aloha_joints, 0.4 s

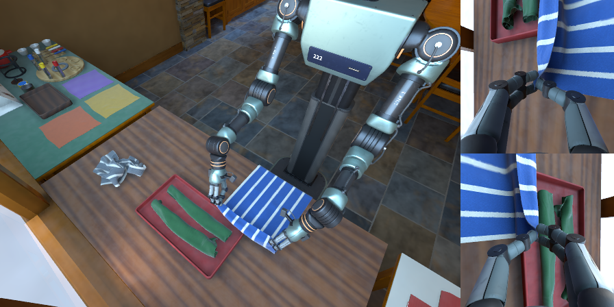R joints 28 -2 57 23 -57 -13, 672 -129 870, 46 37 -81, 87 0 50, 0, tips 0 -8 144, 12 6 145, -12 9 146. L joints 29 -2 56 24 -57 -14, 673 134 870, 46 -38 -80, -87 0 -50, 0, tips 0 4 142, 12 -6 144, -12 -6 145. Torso joints 836. Base. Camera 978 168 1724, -49 -38 -78, -61 79 0
[0.503, -0.031, 0.976, 0.426, -0.999, -0.242, 0.00, 0.000, 0.004, 0.142, 0.012, -0.006, 0.144, -0.012, -0.006, 0.145, 0.494, -0.043, 0.994, 0.401, -1.003, -0.222, 0.00, 0.000, -0.008, 0.144, 0.012, 0.006, 0.145, -0.012, 0.009, 0.146, 0.836, 0.000, 0.000, 0.000]

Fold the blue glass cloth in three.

[0.479, -0.032, 1.018, 0.421, -1.016, -0.234, 0.00, 0.000, -0.009, 0.135, 0.012, 0.005, 0.139, -0.012, 0.005, 0.139, 0.465, -0.044, 1.041, 0.398, -1.012, -0.219, 0.00, 0.000, 0.010, 0.134, 0.012, -0.007, 0.139, -0.012, -0.006, 0.139, 0.836, 0.000, 0.000, 0.000]
